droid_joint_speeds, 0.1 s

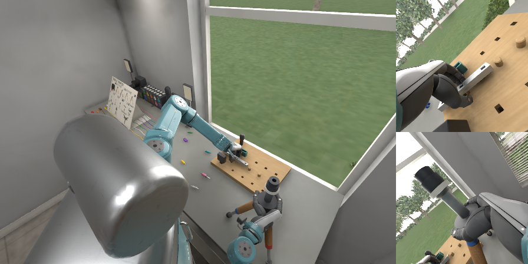R joints 49 4 -83 97 150 41 -18, 421 228 233, 9 99 -9, 100 -9 -3, 35, tips 15 21 123, 23 75 125, 6 68 124. L joints 86 89 -122 101 28 -41 98, 372 575 40, 0 0 -100, -72 -69 0, 35, tips 15 -22 124, 24 -72 125, 6 -72 125. Torso joints 344. Base. Camera 215 -142 863, -4 76 -65, 100 0 -6

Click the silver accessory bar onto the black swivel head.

[0.00, 0.00, 0.00, 0.00, 0.00, 0.00, 0.00, 0.79, 0.000, 0.000, 0.000, 0.000, 0.000, 0.000, 0.000, 0.000, 0.000, 0.00, 0.00, 0.00, 0.00, 0.00, 0.00, 0.00, 0.73, 0.000, 0.000, 0.000, 0.000, 0.013, 0.000, 0.000, 0.013, 0.000, 0.000, 0.000, 0.000, 0.00]
